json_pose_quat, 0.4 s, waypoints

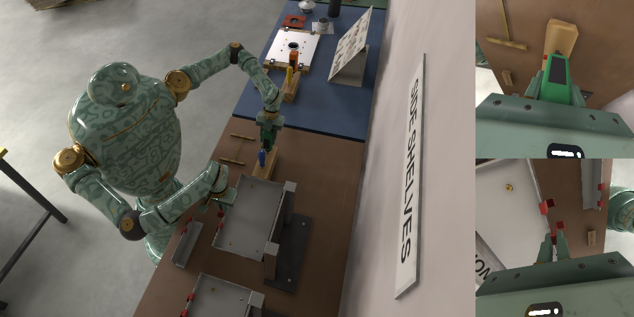R 498 1 248, 0 0 -100, -94 -35 0, 9. L 402 400 170, 9 -29 -95, 94 34 -1, 42. Base. Camera 953 -345 1273, -43 43 -80, 77 63 -7
{"right": {"position": [0.498, 0.001, 0.248], "rotation": [0.001, 0.820, -0.572, 0.003], "gripper": 0.009}, "left": {"position": [0.402, 0.400, 0.170], "rotation": [0.124, 0.566, 0.809, -0.094], "gripper": 0.042}, "base": [0.000, 0.000, 0.000]}

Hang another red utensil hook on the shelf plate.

{"right": {"position": [0.502, 0.001, 0.246], "rotation": [-0.007, 0.820, -0.572, 0.002], "gripper": 0.000}, "left": {"position": [0.402, 0.399, 0.171], "rotation": [0.125, 0.565, 0.810, -0.094], "gripper": 0.064}}
